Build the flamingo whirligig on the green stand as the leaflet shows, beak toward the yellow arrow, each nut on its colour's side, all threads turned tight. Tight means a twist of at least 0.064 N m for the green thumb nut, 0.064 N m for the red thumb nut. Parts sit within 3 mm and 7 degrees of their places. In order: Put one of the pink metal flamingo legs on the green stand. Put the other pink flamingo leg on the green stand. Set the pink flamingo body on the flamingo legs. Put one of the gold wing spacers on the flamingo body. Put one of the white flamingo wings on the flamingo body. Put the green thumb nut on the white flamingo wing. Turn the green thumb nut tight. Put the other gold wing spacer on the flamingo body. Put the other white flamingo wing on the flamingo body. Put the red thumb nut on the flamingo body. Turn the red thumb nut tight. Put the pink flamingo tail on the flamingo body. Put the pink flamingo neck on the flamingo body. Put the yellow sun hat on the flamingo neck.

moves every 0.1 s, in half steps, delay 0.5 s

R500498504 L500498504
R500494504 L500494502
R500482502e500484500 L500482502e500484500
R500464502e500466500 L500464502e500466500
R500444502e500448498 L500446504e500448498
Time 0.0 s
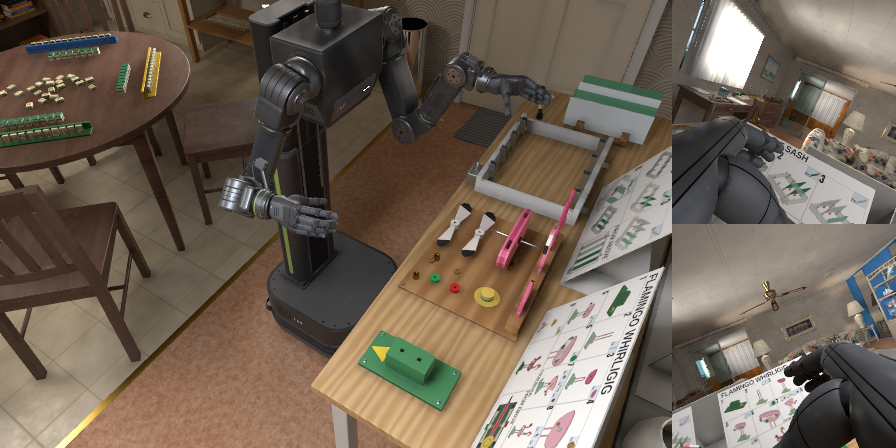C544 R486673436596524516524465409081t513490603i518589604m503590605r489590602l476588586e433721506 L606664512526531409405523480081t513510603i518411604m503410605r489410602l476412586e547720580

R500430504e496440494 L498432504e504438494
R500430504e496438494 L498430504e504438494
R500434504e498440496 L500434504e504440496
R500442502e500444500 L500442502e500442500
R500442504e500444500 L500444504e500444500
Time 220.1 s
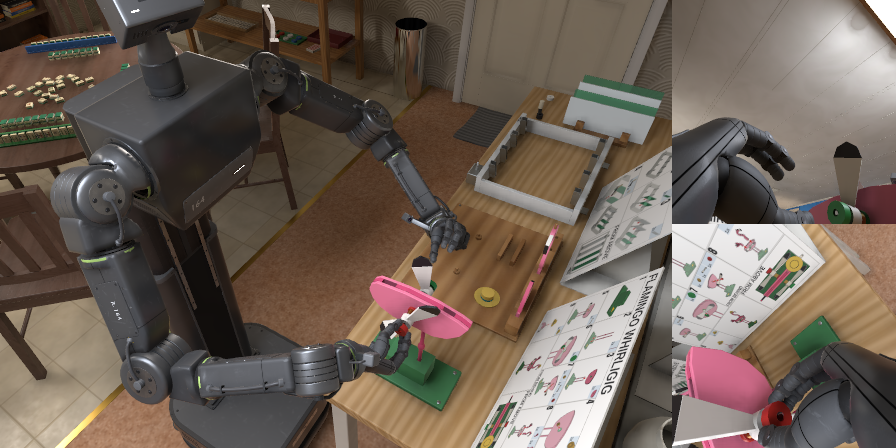C544 R518692374556500583538589475019t513522605i519552605m506554605r492536547l482535543e412691360 L543691420466500406457589515037t513485605i520436606m505436606r492466555l482467550e510672510

R496496502425500389500t500495500i500509500m500506501
R494498502423502389500t500497500r500498506l500498505
R496500500427504391500
R496502496427504391500t500501500r500500503l500500502
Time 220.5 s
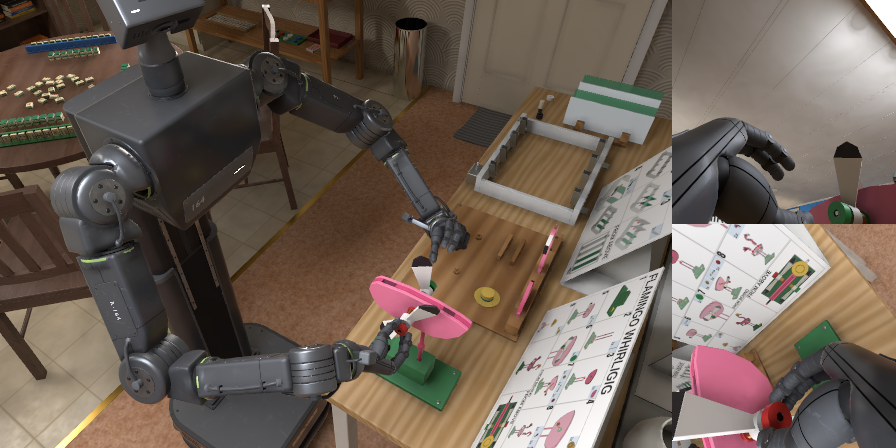C544 R518691374556499583551579466023t513520605i519554606m506557605r492536547l482535543e409693361 L543691420466500406457589515037t513485605i520436606m505436606r492466555l482467550e510672510

R496502498427504389500r500500502l501500501e552522592
R496500500425504387500r500500502l501500501e568506559
R496498500426504385500e585488524
R496496498442504406500l500500501
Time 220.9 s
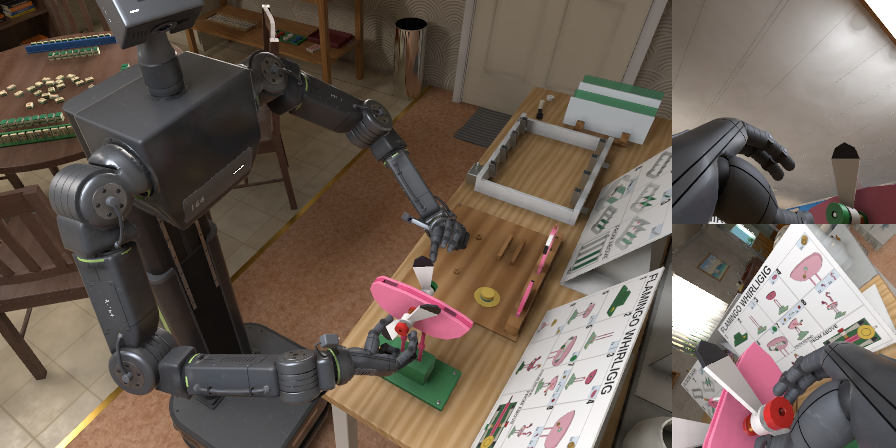C544 R518691375554500584583519447036t513515605i519563606m506563606r492534552l482533548e403698369 L543691420466500406457589515037t513485605i520436606m505436606r492466555l482467550e510672510

R496496496464504439500r500500501l500500501
hold
hold
hold
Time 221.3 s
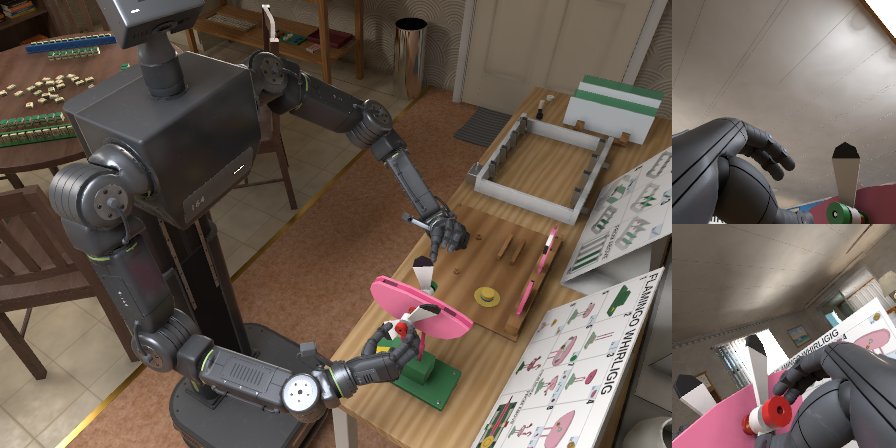C544 R518691375554501584572449454035t513516605i519563606m506563606r492534555l482533549e411700380 L543691421466500406457589515037t513485605i520436606m505436606r492466555l482467550e510672510

hold
Rt500505500i501495500m500495500
Rt500506500i501494500m500494500
R498498500t500506500i500494500m500494500
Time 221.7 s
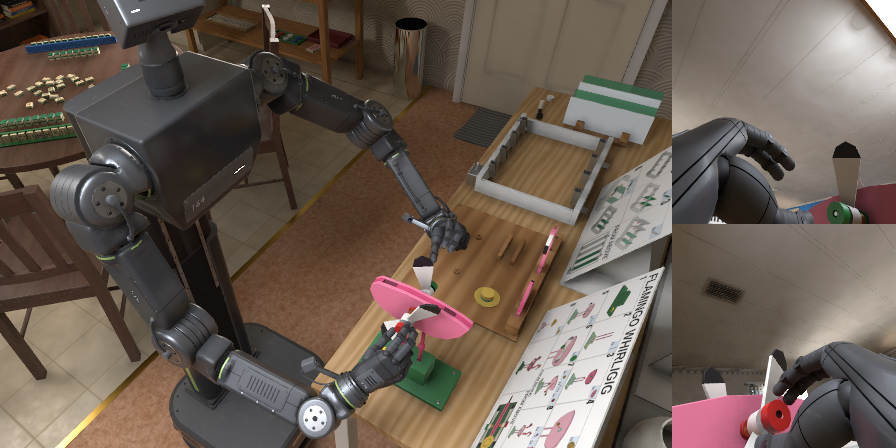C544 R518691374556499583555425462035t513516605i519563606m506563606r492534555l482533550e418698380 L543691420466500406457589515037t513485605i520436606m505436606r492466555l482467550e510672510

Rt500506500i500494500m500494500
Rt500505500i500494500m500494500
Rt500500499i500494500m500499500
Rt500502499i500497499m499497499
